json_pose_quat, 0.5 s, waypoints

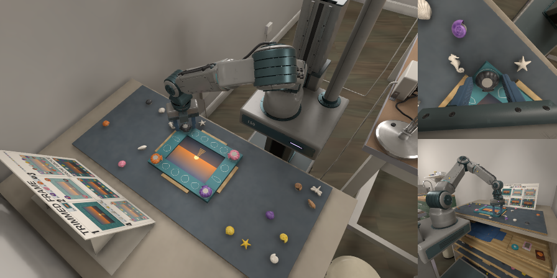R 368 -251 43, 0 0 -100, -71 70 0, 53. Base. Camera 817 228 864, -45 -37 -82, -59 81 -4
{"arm": {"position": [0.368, -0.251, 0.043], "rotation": [0.002, -0.387, 0.922, 0.001], "gripper": 0.053}, "base": [0.000, 0.000, 0.000]}

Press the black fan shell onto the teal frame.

{"arm": {"position": [0.368, -0.251, 0.046], "gripper": 0.051}}
